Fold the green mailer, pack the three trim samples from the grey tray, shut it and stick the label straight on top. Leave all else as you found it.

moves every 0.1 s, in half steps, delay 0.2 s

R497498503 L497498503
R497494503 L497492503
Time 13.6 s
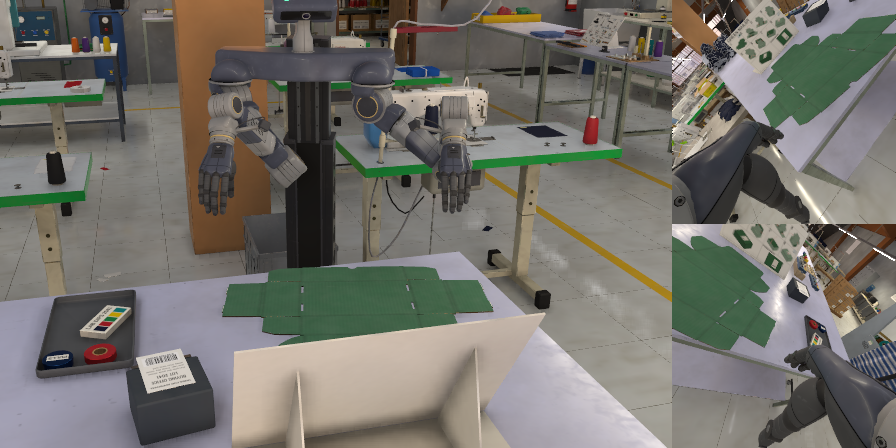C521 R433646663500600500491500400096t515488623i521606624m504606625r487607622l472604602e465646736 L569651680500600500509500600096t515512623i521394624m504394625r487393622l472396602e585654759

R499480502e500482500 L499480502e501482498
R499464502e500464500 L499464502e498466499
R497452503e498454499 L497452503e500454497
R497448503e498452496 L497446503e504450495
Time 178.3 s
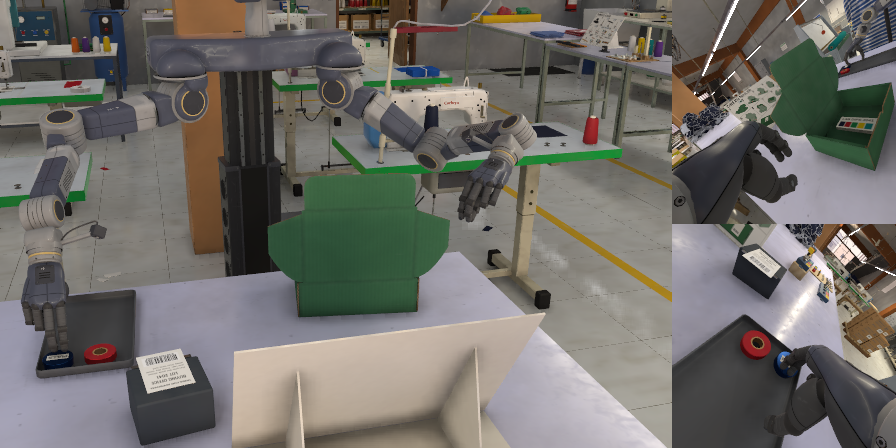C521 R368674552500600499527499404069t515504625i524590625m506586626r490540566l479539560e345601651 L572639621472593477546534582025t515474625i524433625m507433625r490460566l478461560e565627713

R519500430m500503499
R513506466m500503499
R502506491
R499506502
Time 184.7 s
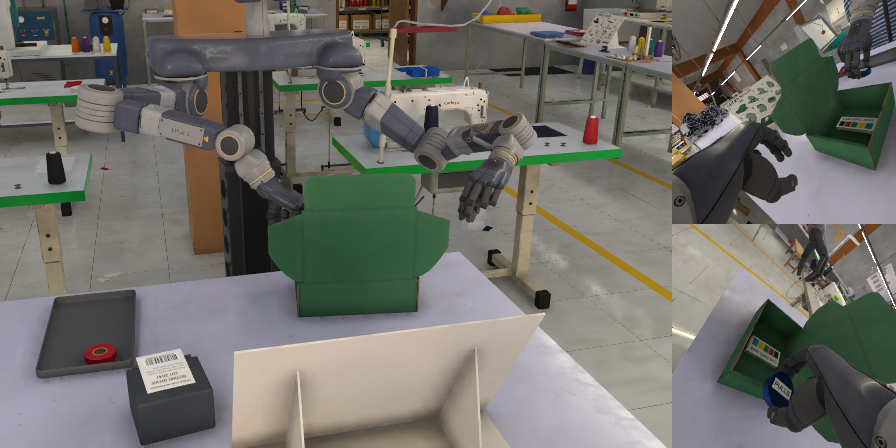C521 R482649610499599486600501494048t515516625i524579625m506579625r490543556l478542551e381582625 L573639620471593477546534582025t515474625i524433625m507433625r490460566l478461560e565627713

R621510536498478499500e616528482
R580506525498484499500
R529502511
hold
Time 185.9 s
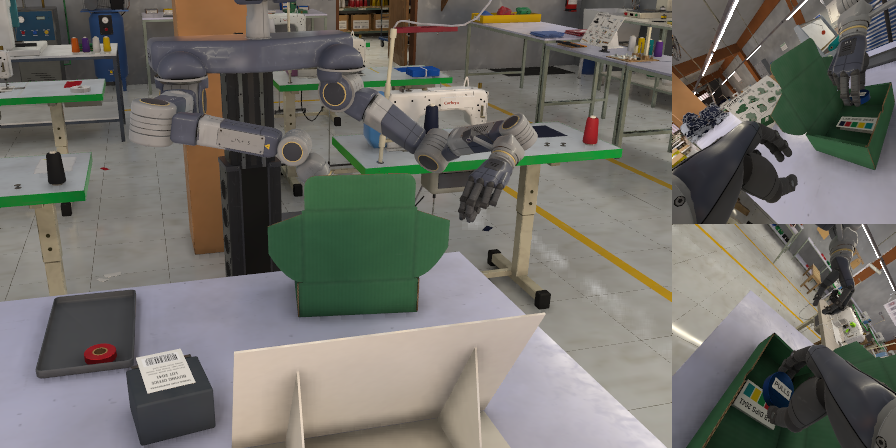C521 R507652617502599486600500510048t515516625i524579625m506579625r490543556l478542551e403587621 L573639621471593477546534582025t515474625i524433625m507433625r490460566l478461560e565628713

hold
R499512502
R499548502
R497578503e511542499 Le500498497
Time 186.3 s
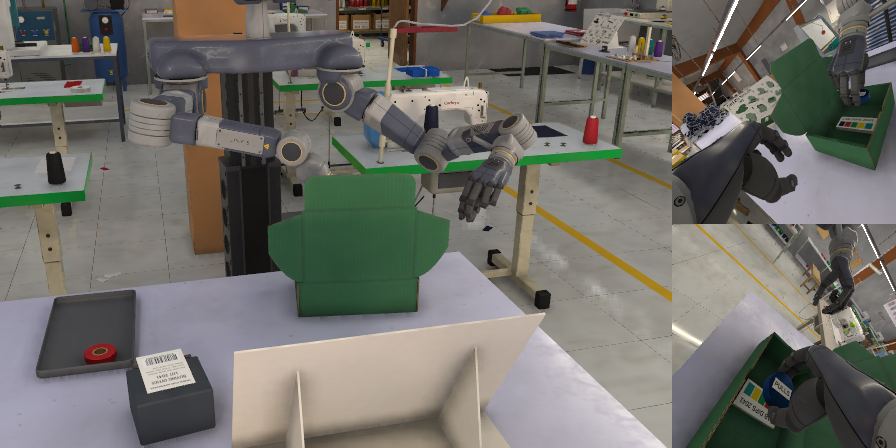C521 R507654617502599486600500510048t515516624i524579625m507579626r490543556l478542551e403588621 L573639621471593477546534582025t515474625i524433625m507433625r490460566l478461560e565628713

R496586502e513544500
R497576500
R499552502
R499526502t501509499i499495500m500496499
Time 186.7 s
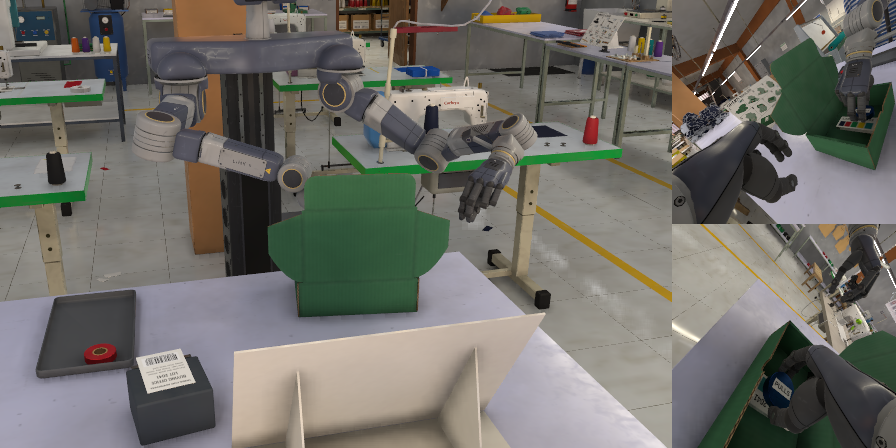C521 R507672617501599486600500510048t515516624i524579625m507579626r490543556l478542551e405597621 L573639621471593477546534582025t515474625i524433625m507433625r490460566l478461560e566628713

R497510503t500501500i500499500m500499500
Rt500499500i500501500m500501500
R496498502t500498500i500503500m500503500
Rt500497500i500504500m500504500
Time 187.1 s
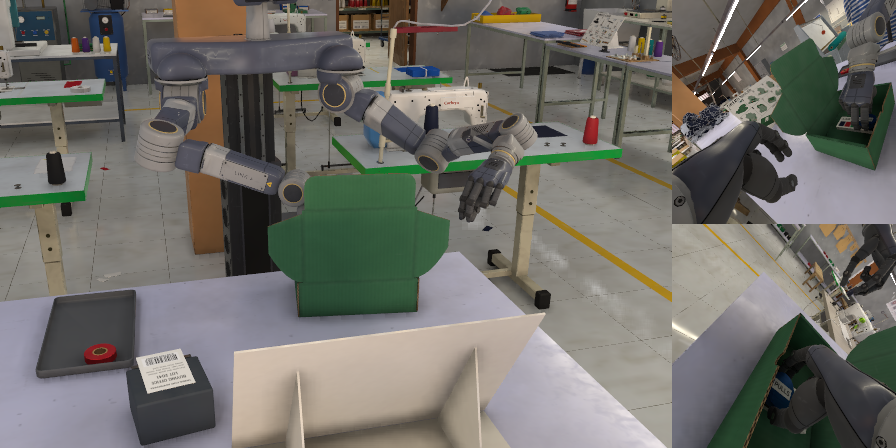C521 R507674617502599486600500510050t515514624i524580626m507580626r490543556l478542551e406600621 L573639621471593477546534582025t515474625i524433625m507433625r490460566l478461560e566628713

Rt500497500
Rt500497500i500501500r500499502l500499501
Rr500498506l500498505
Rt500494500i500505500m500505500r500499504l500499504
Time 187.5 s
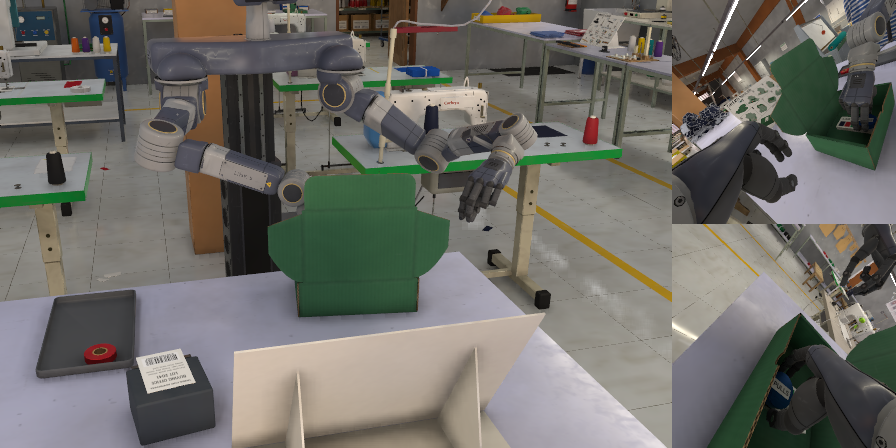C521 R507674617502599486600500510057t515511624i524583626m507583626r490543556l478541551e406600621 L573639621471593477546534582025t515474625i524433625m507433625r490460566l478461560e566628713

Rr500497504l501499506
Rr500498504
Rl501499504
R499482502l500500502
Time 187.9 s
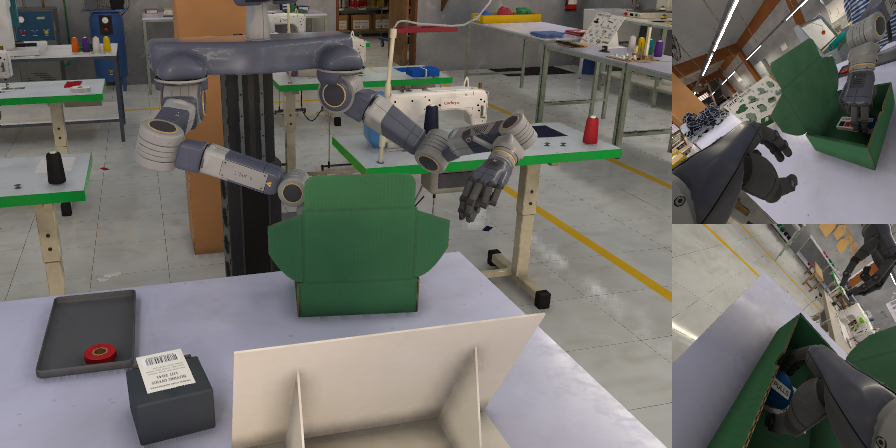C521 R507674617502599486600500510067t515506624i524588626m507588626r490539563l479539558e406600621 L573639621471593477546534582025t515474625i524433625m507433625r490460566l478461560e566628713

R499438502r500500502e494464498
R494404501r500501501e490446497
R486398498r500501501e480450499 Le500494497
R465416495e465462502
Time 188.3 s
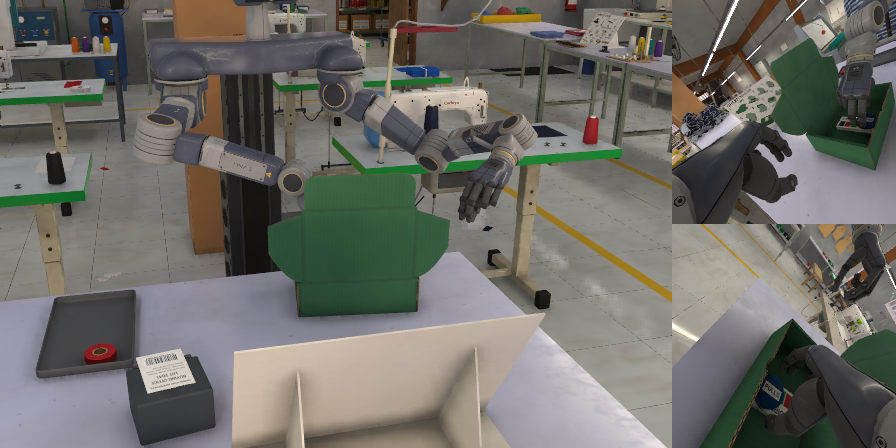C521 R506660616502599486600500510068t515505624i524588626m507588626r490540565l479539560e404593621 L573639621471593477546534582025t515474625i524433625m507433625r490460566l478461560e566628713

R432444485497502500500e435474506
R404468475494502501500t500499500i499501500m500501500e410480514
R387482471493502499500e398492522
R381488471493502499500t500498500i500502500m500502500e396500531
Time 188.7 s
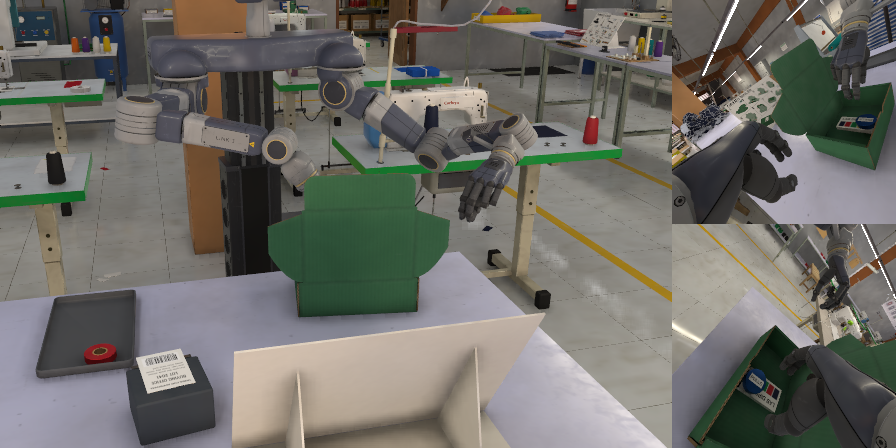C521 R494649613502599483600500509068t515505624i524588626m507588626r490540566l479539560e390585623 L573639621471593477546534582025t515474625i524433625m507433625r490460566l478461560e565628713

R380490473493502499500e396502541
R381492471494502501500t500498500i500502500m500502500e404510547
R382490470493502502500e408512554
R388492466493502502500t500498500m500502500e421520554
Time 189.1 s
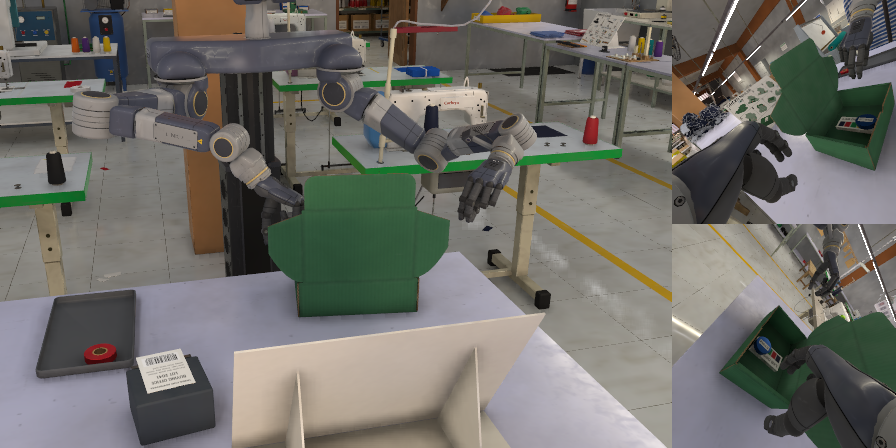C521 R468647606502598478600500507072t515503624i524590626m507590626r490540566l479539560e366586632 L573639621471593477546534582025t515474625i524433625m507433625r490460566l478461560e565628713

R401496459494502501500i500501500e435522550
R420502446493502499500e462524533
R444510430489502501500e484526513
R465516414486504501500e509528492
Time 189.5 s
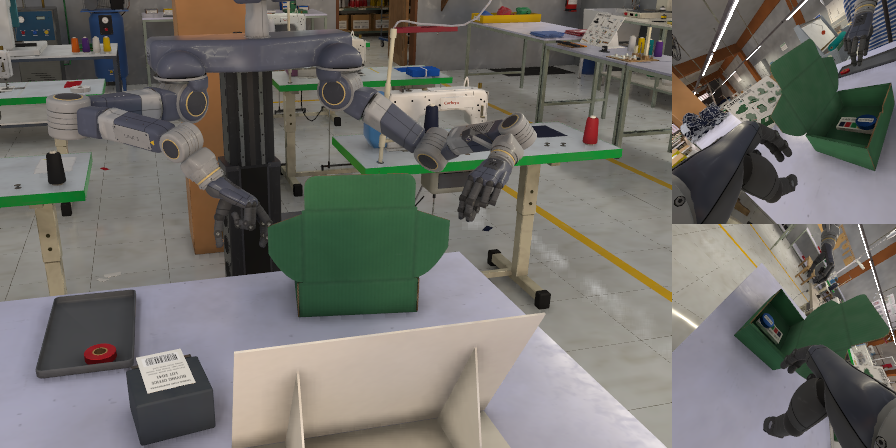C521 R444646594502596472600500505075t515502624i524591626m507592626r490540566l479539560e352590643 L572639621471593477546534582025t515474625i524433625m507433625r490460566l478461560e565627713

R484522401484504500500e522530479
R485526399484504500500e528528476
R468530411487504500500e520534485
R446526424487504500500e506536499
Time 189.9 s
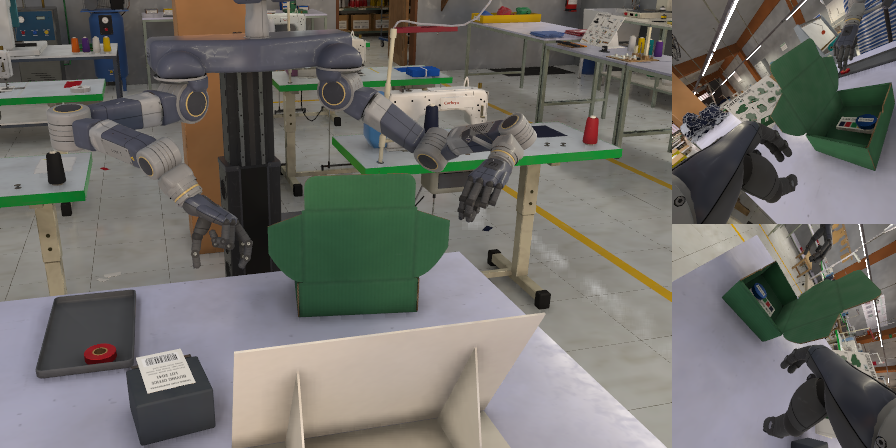C521 R441651575501593463600500503075t515502624i524592626m507592626r490540566l479539560e355597640 L573639620471593478546534582025t515474625i524433625m507433625r490460566l478461560e565628713

R422526438490502500500e497540510
R404526449490502500500e489538517
R395528454492502501500e489536519
R391528456492502501500e493534515
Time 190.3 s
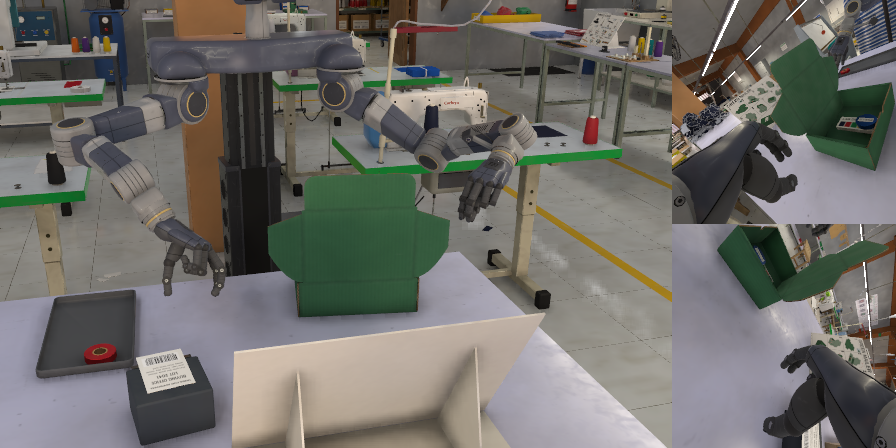C521 R422658558500589455600500501075t515502624i524592626m507592626r490540566l479539560e354605642 L572639621472593477546534582025t515474625i524433625m507433625r490460566l478461560e565628713

R391526453493502499500e501528508
R389526455493502499500e508524499
R391526456492502501500e516518490
R410524464
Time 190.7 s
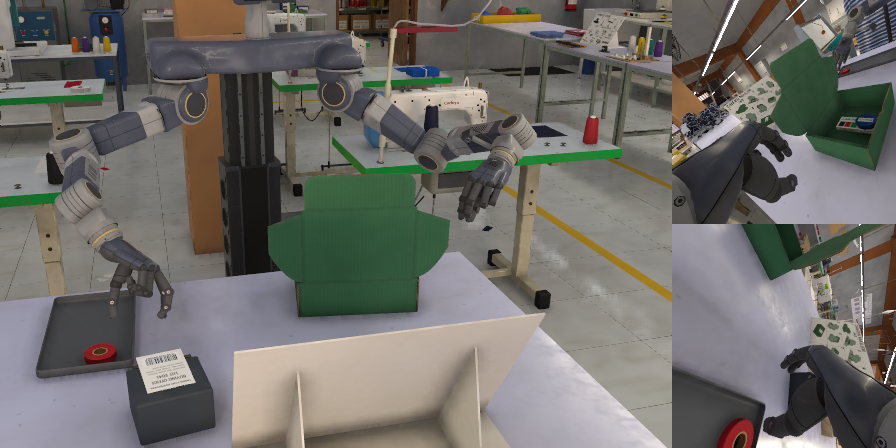C521 R401663549500587451600499500075t515502624i524592626m507592626r490540566l479539560e353611644 L572639621472593477546534582025t515474625i524433625m507433625r490460566l478461560e565628713

R452512483
R487502497499500502500
hold
hold
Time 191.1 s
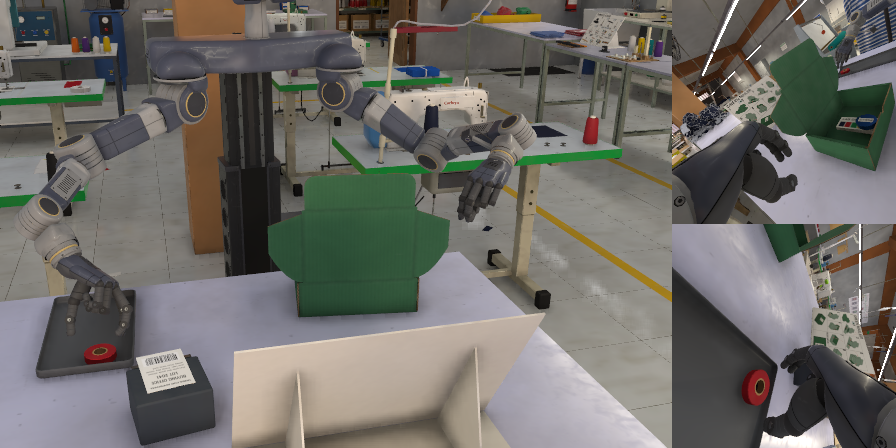C521 R389667544500586449600499499075t515502624i524592626m507592626r490540566l479539560e356613643 L572639620472593477546534582025t515474625i524433625m507433625r490460566l478461560e565628713

hold
hold
R500496503
hold
hold
